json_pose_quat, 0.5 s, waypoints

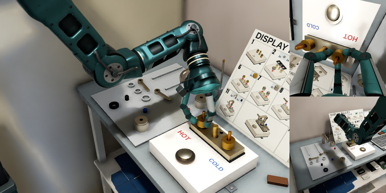R 445 -179 91, -10 -22 -97, 41 88 -24, 33, tips 0 -24 153, 22 13 152, -23 13 153. Base. Camera -131 -602 693, 52 61 -59, 74 -67 -4
{"arm": {"position": [0.445, -0.179, 0.091], "rotation": [0.027, -0.213, -0.969, 0.120], "gripper": 0.033, "thumb": [0.000, -0.024, 0.153], "index": [0.022, 0.013, 0.152], "middle": [-0.023, 0.013, 0.153]}, "base": [0.000, 0.000, 0.000]}

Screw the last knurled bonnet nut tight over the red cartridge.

{"arm": {"position": [0.444, -0.180, 0.093], "rotation": [-0.037, 0.294, -0.948, 0.117], "gripper": 0.036, "thumb": [0.000, -0.025, 0.152], "index": [0.022, 0.012, 0.153], "middle": [-0.022, 0.013, 0.153]}}
